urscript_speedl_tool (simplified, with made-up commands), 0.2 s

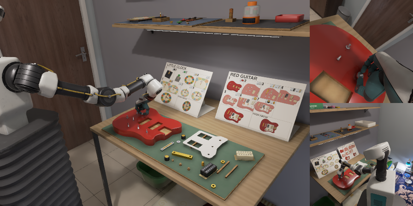R -126 666 1308, 0 100 0, -78 0 62, 6, tips 18 32 107, 18 61 108, 6 45 63, -10 42 57, -22 42 51. Base. Camera 1504, -3 41 91, 100 8 0

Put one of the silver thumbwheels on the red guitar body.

speedl(in_tool([-0.003, -0.001, 0.002, 0.02, 0.00, 0.72]), a=5)
rq_move(255)
set_thumb([0.000, 0.000, 0.000])
set_index([0.004, -0.011, -0.008])
set_middle([0.000, 0.000, 0.000])
set_ring([0.000, 0.000, 0.000])
set_little([0.000, 0.000, 0.000])
set_base([0.000, 0.000, 0.00])
